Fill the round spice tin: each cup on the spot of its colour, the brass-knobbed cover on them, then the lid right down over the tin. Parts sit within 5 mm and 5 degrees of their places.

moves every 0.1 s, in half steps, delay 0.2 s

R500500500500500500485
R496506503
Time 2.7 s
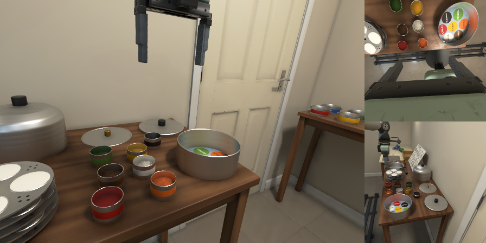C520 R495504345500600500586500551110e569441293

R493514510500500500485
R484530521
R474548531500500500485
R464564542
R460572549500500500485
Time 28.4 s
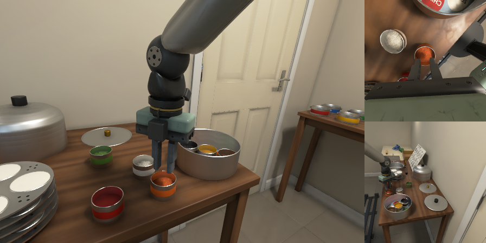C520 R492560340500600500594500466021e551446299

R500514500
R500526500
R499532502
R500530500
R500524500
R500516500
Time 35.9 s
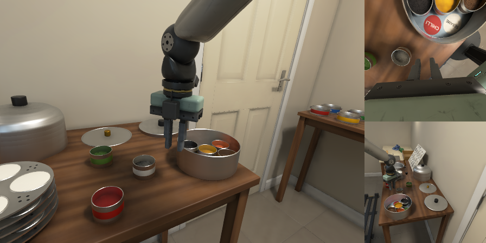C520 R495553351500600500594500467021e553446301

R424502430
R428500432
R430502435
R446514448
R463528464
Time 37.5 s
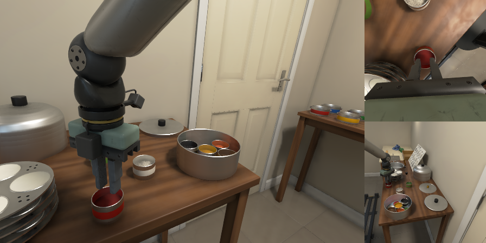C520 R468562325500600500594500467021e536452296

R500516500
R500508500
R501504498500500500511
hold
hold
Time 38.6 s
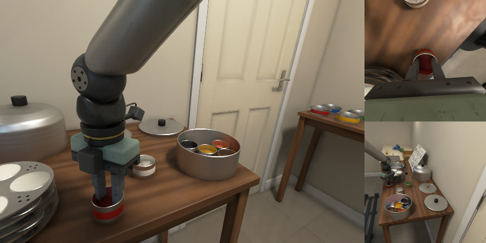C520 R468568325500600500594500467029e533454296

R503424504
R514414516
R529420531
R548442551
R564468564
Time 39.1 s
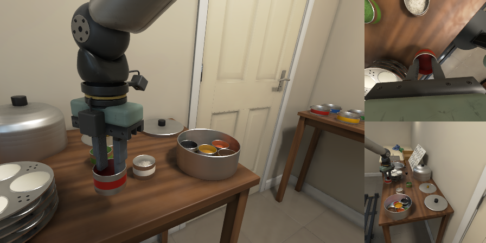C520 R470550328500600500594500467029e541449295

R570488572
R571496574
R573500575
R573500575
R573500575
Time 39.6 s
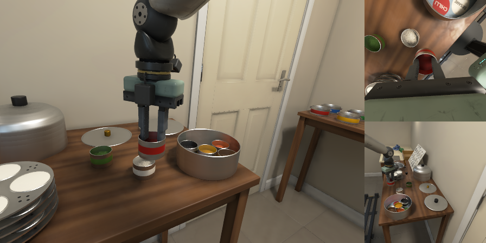C520 R488544346500600500594500467029e553445298

R572500573
R568502568
R558506561
R539512541
R521514520
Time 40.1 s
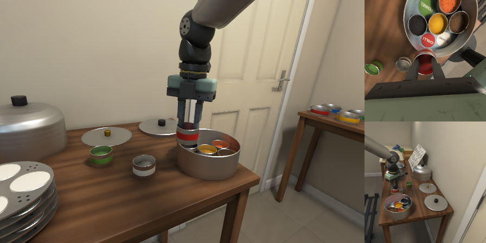C520 R507544365500600500594500467029e558444302

R508510506
hold
hold
R498500499
hold
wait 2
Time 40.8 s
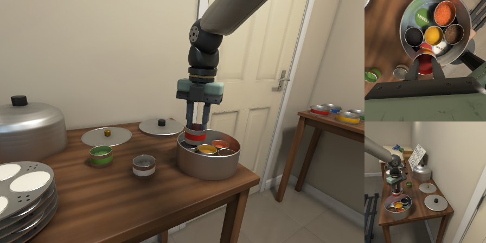C520 R511547370500600500594500467029e558445305

R500510500
R498522499
R498528499
R498530499
R498532499
R498534499
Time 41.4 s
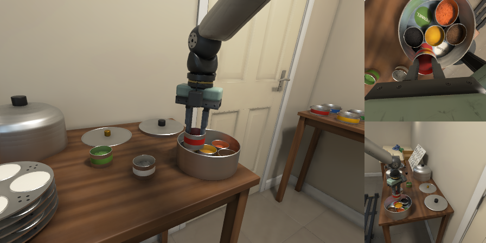C520 R511551370500600500594500467029e556446306

R500538500e477510508
R500542500
R500540500
R502536501
R500526500
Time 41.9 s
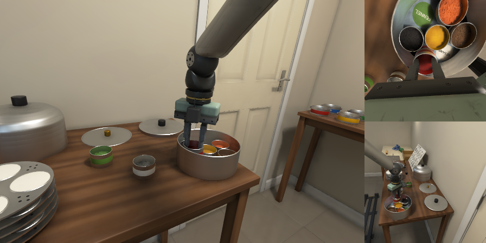C520 R510561369500600500594500467029e550448309

R500516500
R500508500
hold
R500502500500500500497
hold
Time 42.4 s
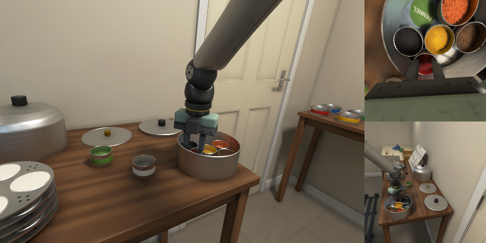C520 R511567369500600500594500467029e548450311

hold
R499500502500500500497
hold
R500498500500500500497
hold
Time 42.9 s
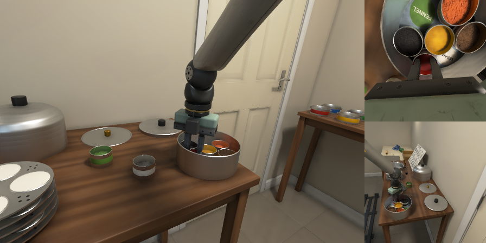C520 R511567370500600500594500467023e547450311

hold
hold
R500488500
R500470500
R500448500
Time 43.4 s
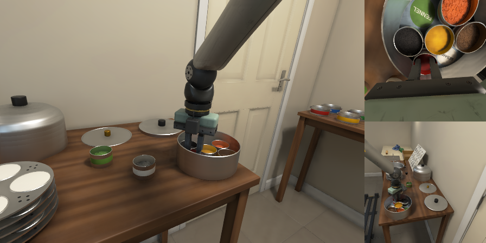C520 R511567369500600500594500467020e547450311

R498438499
R490448497
R477468492
R450486482
R426496474
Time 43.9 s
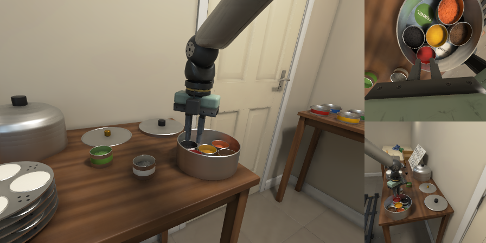C520 R509554369500600500594500466020e553447307

R408502469
R402504468
R410514470
R426526474
R455530483
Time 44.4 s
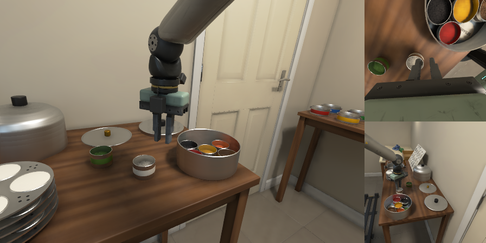C520 R487553362500600500594500467020e544450306

R480528494
R496516500
R500506500
hold
hold
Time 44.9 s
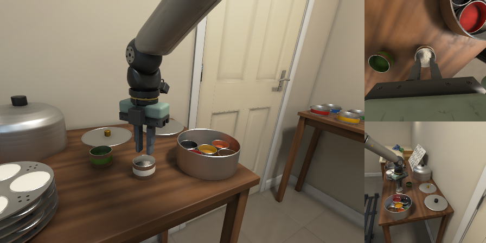C520 R478560358500600500594500466020e536454307

R500512500
R499524502
R499532502
R502532501
R502524501
R500516500
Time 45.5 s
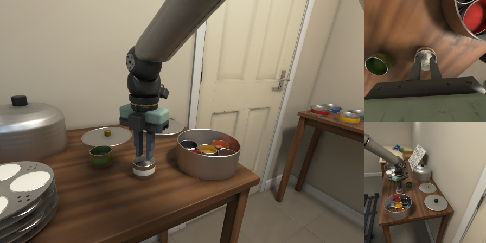C520 R478564359500600500594500467020e534456308

hold
R500504500500500500512
hold
hold
hold
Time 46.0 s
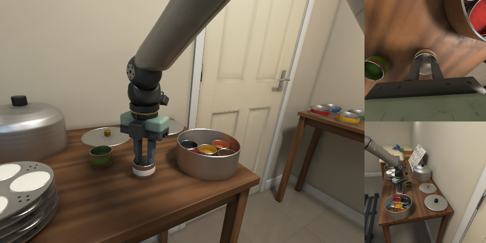C520 R478568359500600500594500467030e533457309

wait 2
R501490498
R501474498
R500450500
R502430501
R516418504
R534418505
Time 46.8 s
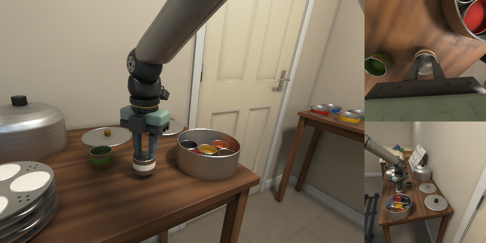C520 R479562359500600500594500467029e535455308

R560438507
R581462509
R593482513
R597494513
R600500513
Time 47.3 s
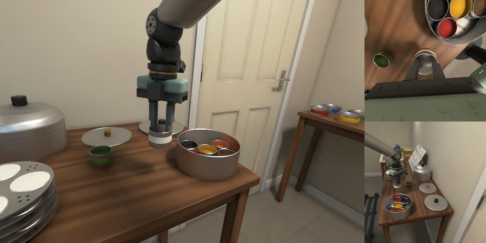C520 R491545360500600500594500466029e550447303

R598500512
R591502512
R576506511
R551512507500500500500
R526514503
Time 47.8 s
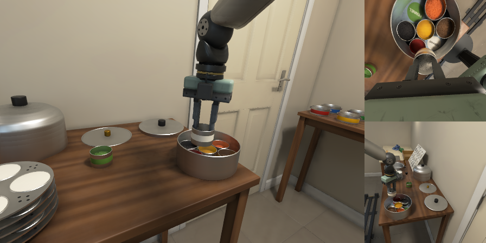C520 R517544364500600500594500467029e565442299

R509510500
hold
hold
hold
R500510500
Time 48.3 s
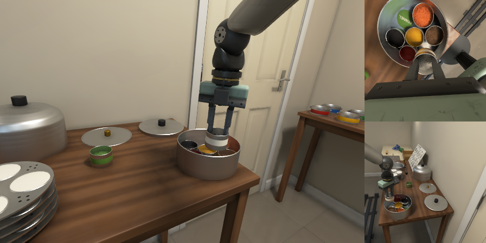C520 R525547365500600500594500467029e567442299

R500522500
R501528498
R502530496
R501532498
R500534500
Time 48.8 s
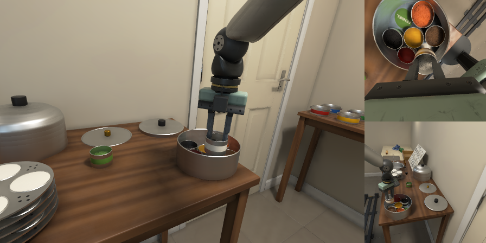C520 R525551364500600500594500467029e565442300

R500538500
R500542500
R500540500
R500536500
R500526500
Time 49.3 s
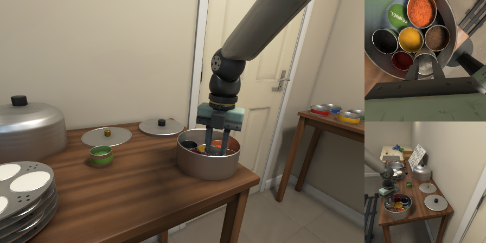C520 R525562364500600500594500467029e560444304

R500516500
R500506500
R500502500
R500502500500500500497
hold
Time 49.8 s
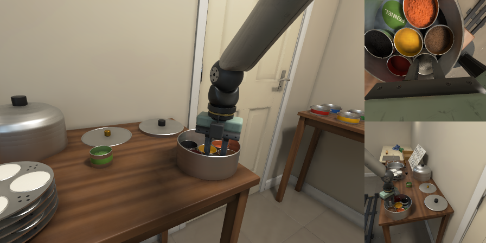C520 R525567364500600500594500467029e557446307

hold
R500500500500500500497
hold
R500500500500500500497
hold
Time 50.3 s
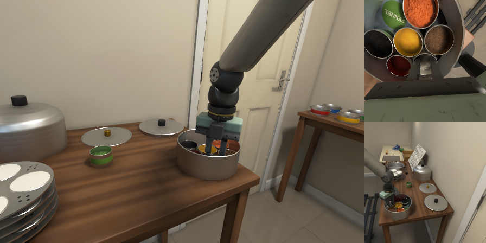C520 R525567364500600500594500466023e557446307

hold
R500488500
R498472499
R491452500
R478440502
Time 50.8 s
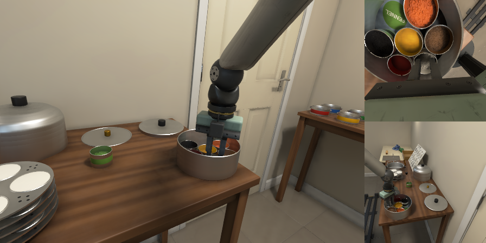C520 R525565364500600500594500467020e557446307

R452448501
R426464503
R408484503e451516508
R401496503
R396500503
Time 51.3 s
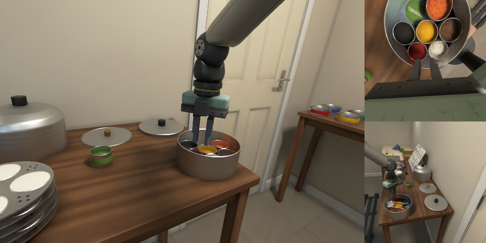C520 R512553365500600500594500466020e559445303

R398500504
R399500503
R396500503
R396500503
R396502503
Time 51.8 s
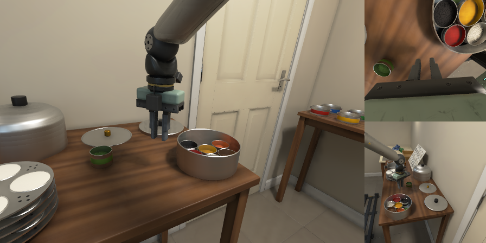C520 R484553366500600500594500467020e541452307

R398502504
R401500503
R410500504
R424502502
R449514502
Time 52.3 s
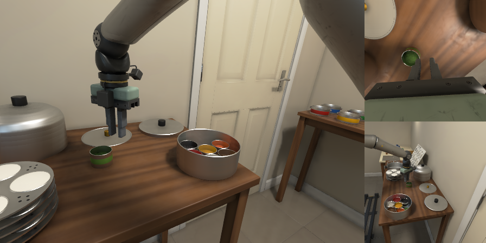C520 R456553367500600500594499467020e524464312

R472528501
R488532501
R497526501
R503514499
hold
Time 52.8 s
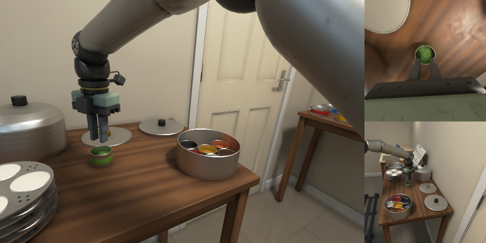C520 R446558367500600500594500466020e516474315

R500500500
hold
R500504500
R500514500
R500524500
R499532502
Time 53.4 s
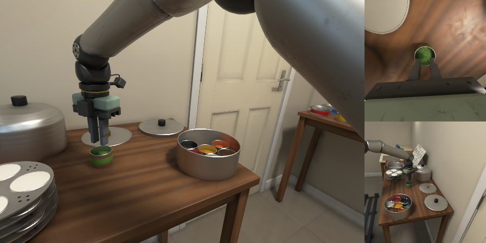C520 R446560367500600500594500466020e515474315

R499532502
R500524500
R500514500
R500508500
R500504500500500500512
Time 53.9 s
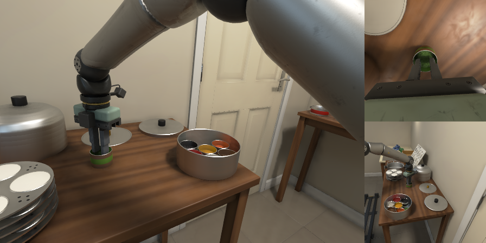C520 R446567367500600500594500466020e514476316

hold
hold
hold
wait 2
R500486500
R500470500
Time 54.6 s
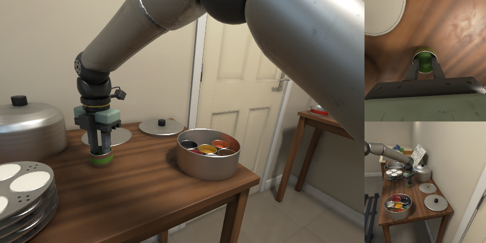C520 R446568367500600500594500467030e513477316

R502442501
R506422501
R523414508
R546422516
R573446525
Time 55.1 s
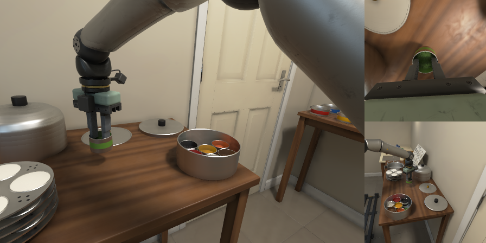C520 R447554367500600500594500467030e516473315

R592472531
R599490535
R601496536
R602498534
R602500534
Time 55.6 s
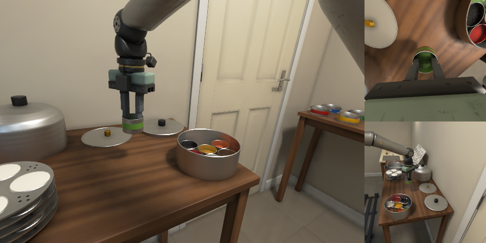C520 R470544375500600500594500467030e530461314

R602500534
R603500537
R603500537
R601500536
R594502532e529488502
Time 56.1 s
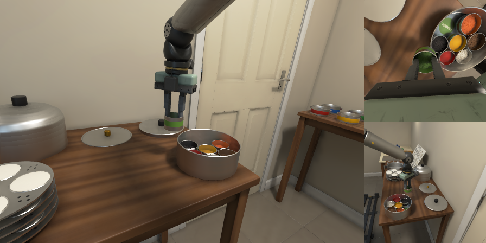C520 R498544385500600500594500467030e544453315

R582504528
R556510519
R531514510
R512510504
hold
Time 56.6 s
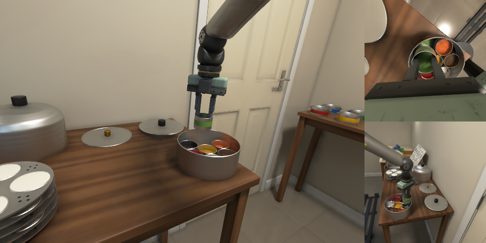C520 R519546392500600500594500466030e552450316

hold
hold
R498512499
R499522502
R499528502
R499530502
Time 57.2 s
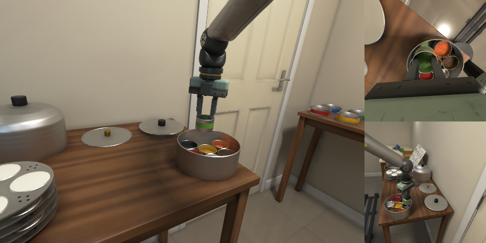C520 R520548392500600500594500467030e552450317

R499532502
R499534502
R500538500
R500542500
R502540501
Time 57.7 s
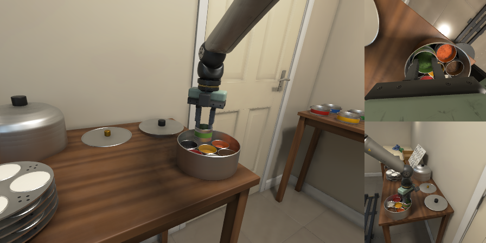C520 R520556393500600500594500467030e549453320

R500536500
R500526500
R500516500
R500508500
hold
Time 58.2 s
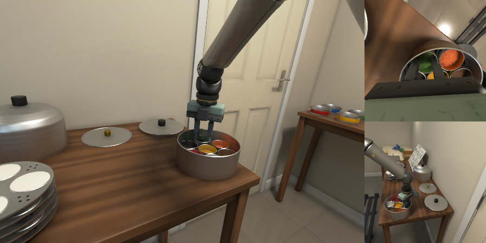C520 R520566393500600500594500467030e546456324

R498502499500500500497
hold
R500502500500500500497
hold
R500498500500500500497
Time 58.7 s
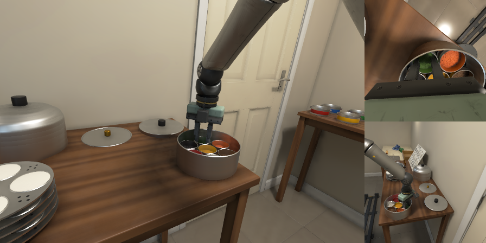C520 R519568393500600500594500466027e546456324

hold
hold
hold
R500488500502496501500
R500474500502492501500
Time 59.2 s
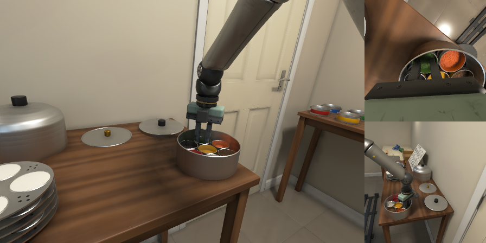C520 R520567393500600500594500466021e546456324

R500452500504488500500
R496438503506484501500
R486444504504484500500
R468464508504486500511
R441484514506484501500
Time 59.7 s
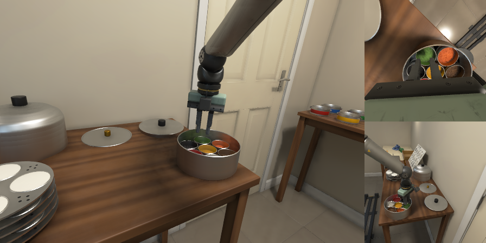C520 R519556393499600504597502476021e550452320

R418496517508478502512
R403502521509476500500
R398500520509476500500
R397500519509474500500
R396500521510474503500
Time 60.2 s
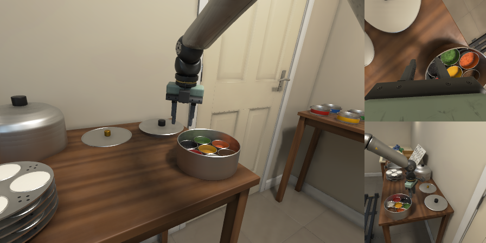C520 R499553397497599510600503495044e544455321

R398500520510474503500
R397500519510474503500
R396500521511474501500
R397500522511474501500
R396500521508474502500
